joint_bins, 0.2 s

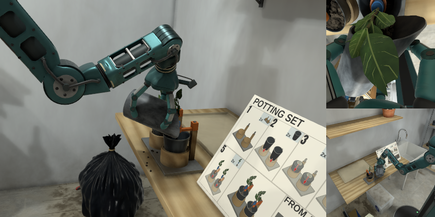R joints 23 29 90 35 -97 146, 528 -101 1051, -11 17 -98, -89 -45 2, 102, tips 0 -74 150, 47 27 153, -44 25 153. Torso joints 827. Base. Camera -69 -717 1367, 68 66 -32, 71 -70 7

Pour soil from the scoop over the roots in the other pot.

125 126 132 120 137 149 151 128 128 128 128 128 128 128 128 128 128 128 128 128
